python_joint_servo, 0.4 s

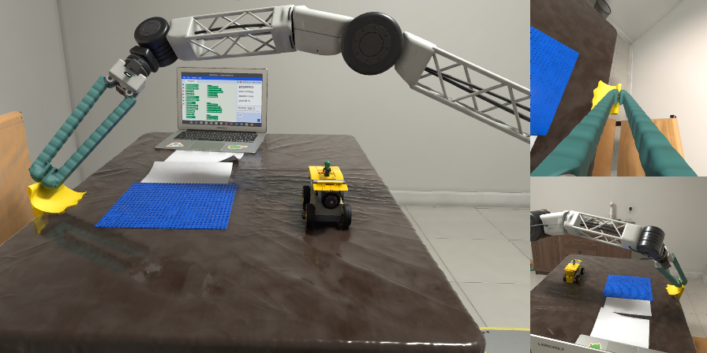R joints 13 61 34 47 66 52, 1388 -27 61, 49 58 -66, 80 0 60, 0. Torso joints 169. Camera 884 867 368, 3 -95 -32, -100 -4 1
arm.servo_j([0.229, 1.073, 0.600, 0.828, 1.150, 0.901])
arm.gripper.move(0.000)
torso.move(0.169)

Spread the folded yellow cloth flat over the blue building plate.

arm.servo_j([0.232, 1.047, 0.609, 0.728, 1.303, 1.056])
